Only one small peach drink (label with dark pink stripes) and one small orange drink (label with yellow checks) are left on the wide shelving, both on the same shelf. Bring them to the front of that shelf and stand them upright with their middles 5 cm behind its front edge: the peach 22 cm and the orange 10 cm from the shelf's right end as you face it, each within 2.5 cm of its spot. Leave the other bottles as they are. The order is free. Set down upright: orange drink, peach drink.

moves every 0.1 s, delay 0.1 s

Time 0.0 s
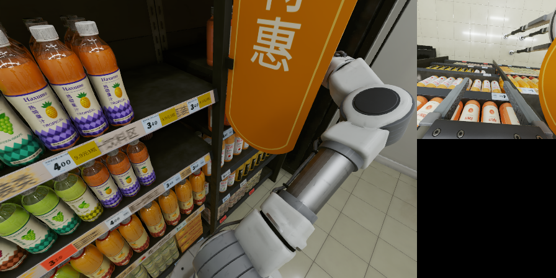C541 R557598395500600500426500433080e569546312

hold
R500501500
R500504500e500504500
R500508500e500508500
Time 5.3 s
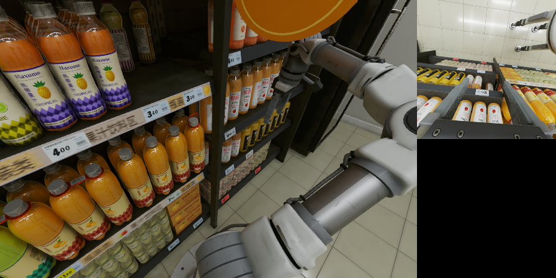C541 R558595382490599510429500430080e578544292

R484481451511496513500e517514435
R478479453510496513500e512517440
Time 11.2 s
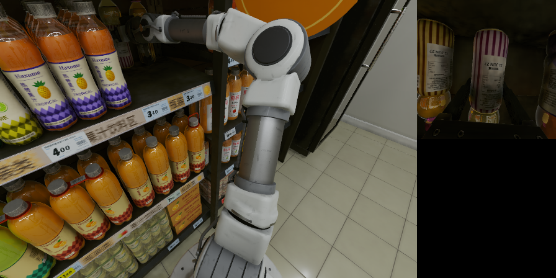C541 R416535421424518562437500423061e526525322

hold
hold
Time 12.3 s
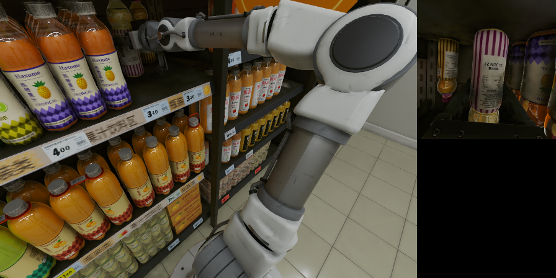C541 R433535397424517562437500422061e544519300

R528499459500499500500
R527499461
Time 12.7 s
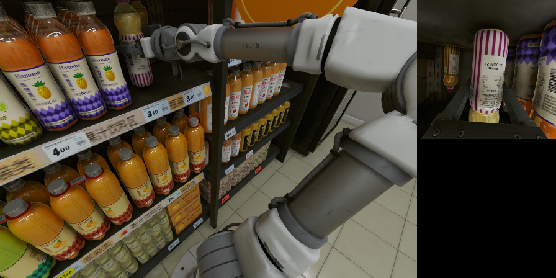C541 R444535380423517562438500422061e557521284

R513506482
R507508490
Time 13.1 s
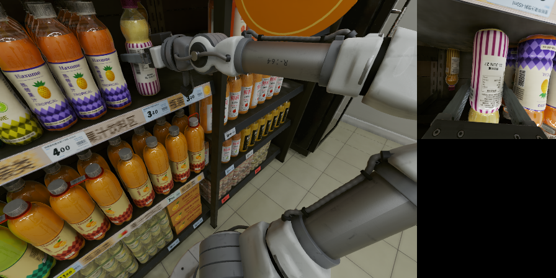C541 R450537372423517561438500421061e563525276

hold
hold
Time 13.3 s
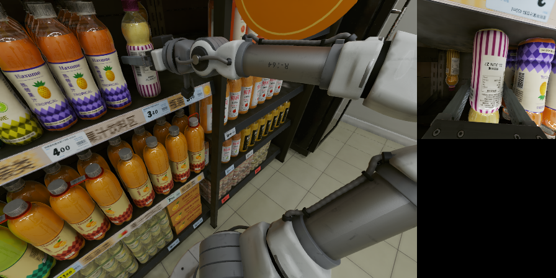C541 R450538372423517561438500421061e563525276

R500499500
R500499500500500500500
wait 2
R500500500500500500519
hold
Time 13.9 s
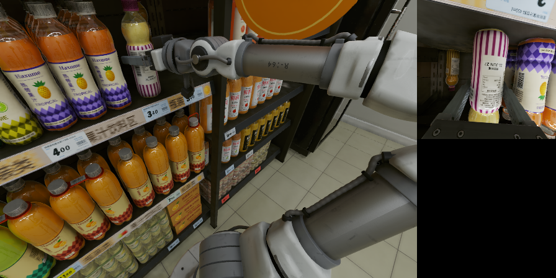C541 R450538372423517561438500421061e563525276

hold
hold
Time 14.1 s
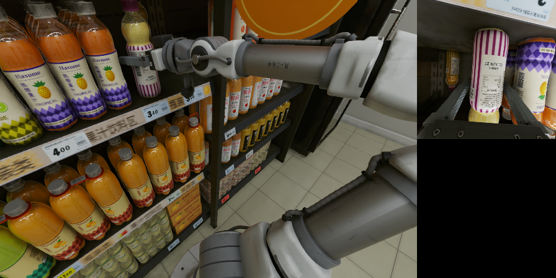C541 R450538372423517561438501421080e563525276

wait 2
R509501493
R519502486
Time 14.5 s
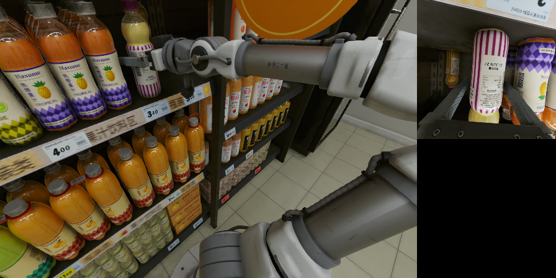C541 R450538372423517561438501421080e563525276

R531501479
R537501478499500500500
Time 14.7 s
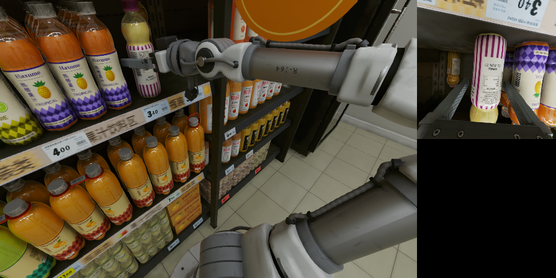C541 R454538369423517561438501422080e567527273

R542499487499501500500
R539500502500503500500
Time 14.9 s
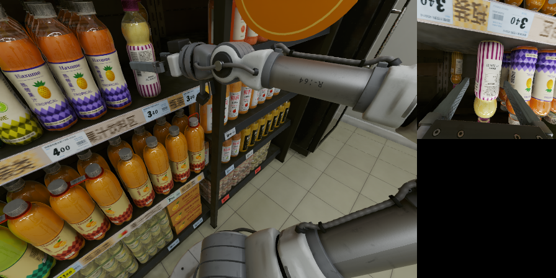C541 R462539364423517561438500422080e573534267

R534500518500504500500
R527500529500505500500
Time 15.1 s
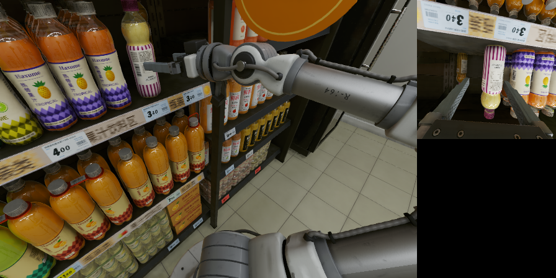C541 R470539364424517563436500423080e578539263

R513500539500505500500
R499499543500505500500
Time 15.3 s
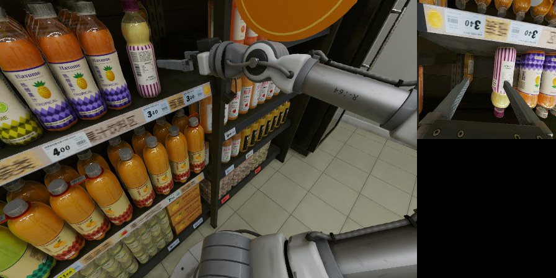C541 R477539370426517565434500425080e580541265

R485500547500505500500
R475500549500505500500
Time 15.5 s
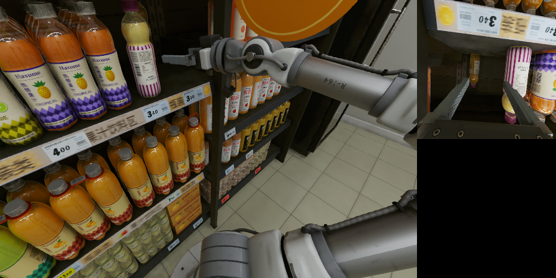C541 R477539379428517567431500427080e577538271

R469500548500504500500
R468499547500504500500
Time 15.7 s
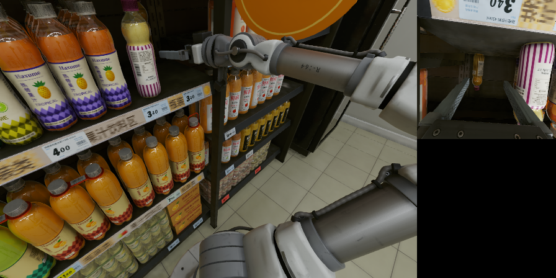C541 R472539389430517570429500429080e570531279

R467499547500505500500
R467499548501505500500
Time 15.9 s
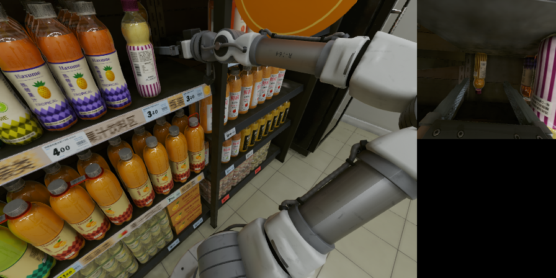C541 R465539399432518571428500431080e562526287

R470499546501505500500
R473499543500505500500
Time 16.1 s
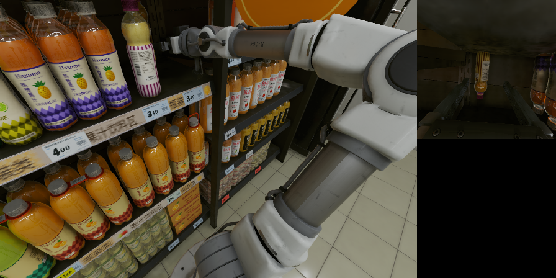C541 R458539409434517573425500433080e553522295

R477498533500504500500
R484498524
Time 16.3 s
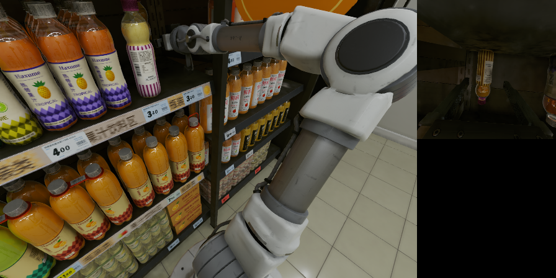C541 R452539419437518575423500436080e544520302

R492499512
hold
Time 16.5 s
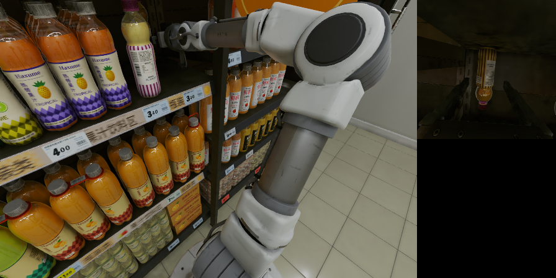C541 R449538424438518576422500437080e538520306

R500499500
R500499500500501500500
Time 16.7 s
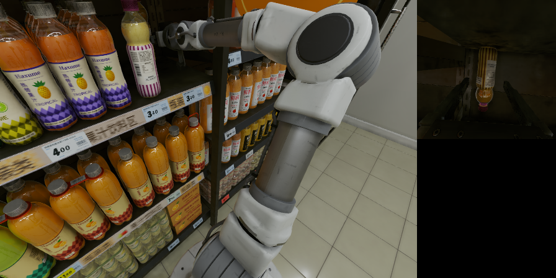C541 R448539425438518576422500437080e537520307

hold
hold
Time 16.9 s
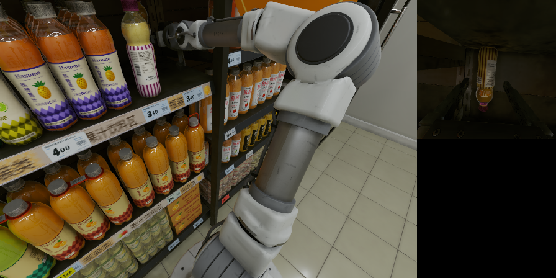C541 R448538425438518577422500437080e537519307

R494501509
R486501518
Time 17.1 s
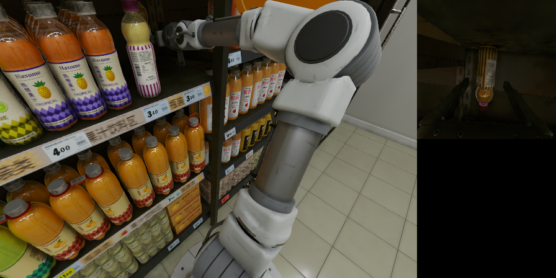C541 R448538425439518577422500438080e536519307

R477501528
R474499532
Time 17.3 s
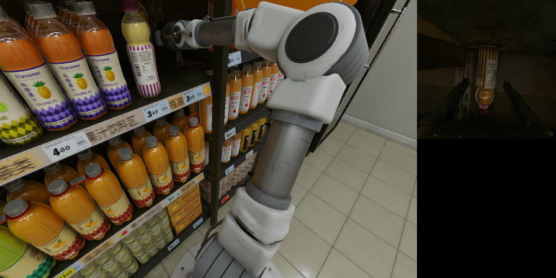C541 R445539429439518577422500438080e534520310

R474500532
R478500528
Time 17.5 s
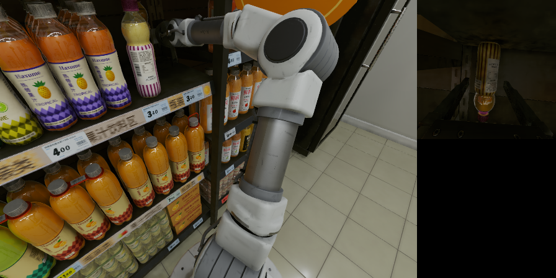C541 R440538435438518577422500437080e528522317

R483500522
R486500517
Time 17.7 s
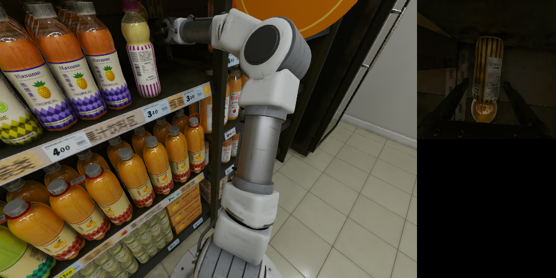C541 R435538442438518577422500437080e523525323

R493500509
R498500503
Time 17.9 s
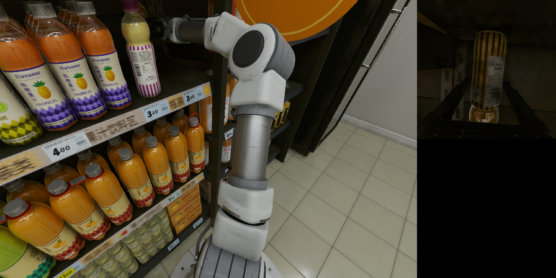C541 R432538445438518577422500437080e520527326

hold
R500499500500500500460
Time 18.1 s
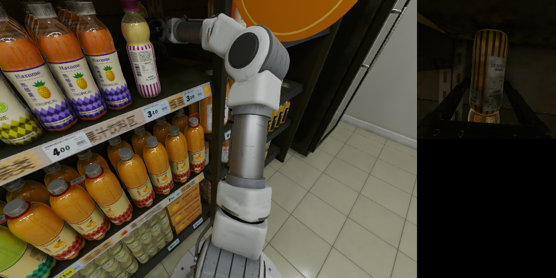C541 R431539446439518577422500438080e519528327

R500500501500500500460
R500500500500500500460
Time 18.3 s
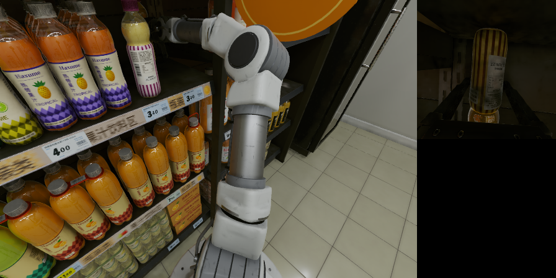C541 R431538446439518577422500438072e519527327

R500500500500500500490
R500500500500500500490
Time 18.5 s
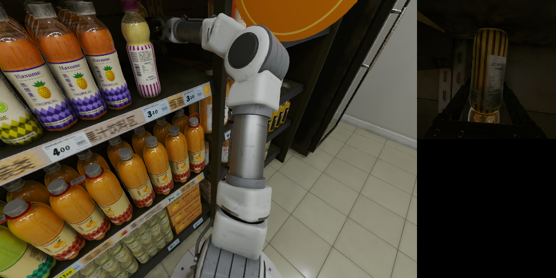C541 R431538446439518577422500438062e519528327

R500497500500500500490
R500493500
R500489500
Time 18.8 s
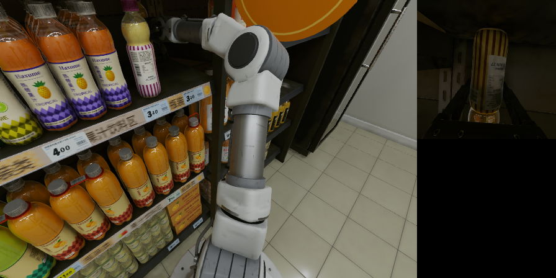C541 R431538446439518577422500438062e519528327

R500488499
R500492499
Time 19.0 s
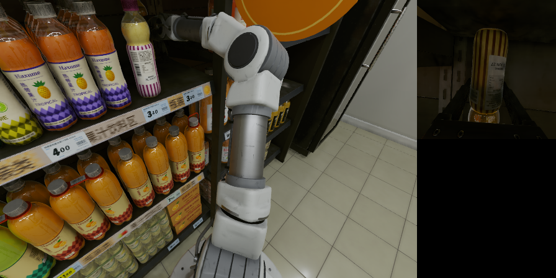C541 R431537446439518577422500438061e519528327

R500495499501500501500
hold
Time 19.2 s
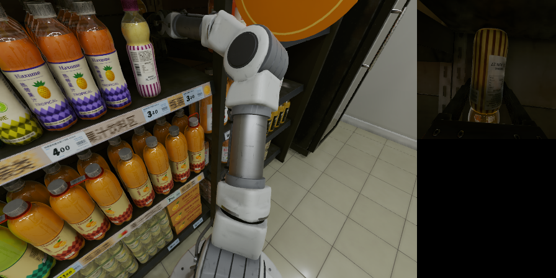C541 R431535446439518577422500438061e518527327

hold
hold
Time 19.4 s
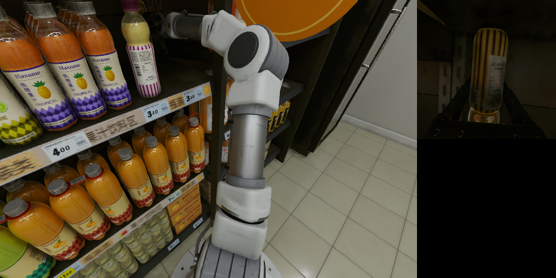C541 R431535446438517577422500438061e519527326

hold
R505499491500499500500
R510499481
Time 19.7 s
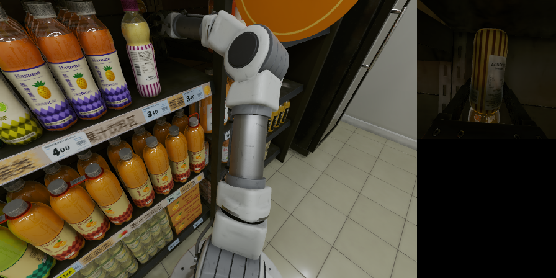C541 R431535446438517577422500437061e519527326

R517498471500498500500
R521499465500497499500
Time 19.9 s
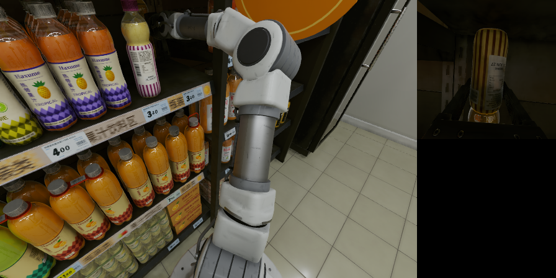C541 R434535441438517576422500437062e522525323

R528500462500497499500
R529500461500496500500
